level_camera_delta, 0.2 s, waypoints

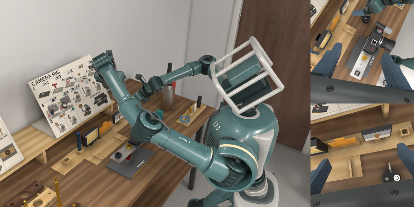R -82 915 1452, -59 74 31, 51 5 86, 110. L -131 678 1194, 16 80 58, 96 1 -27, 66. Base. Camera 1120, 3 53 85, 100 -5 0

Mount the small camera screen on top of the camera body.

R458552559510502506500 L500500500500500500500 B500500500
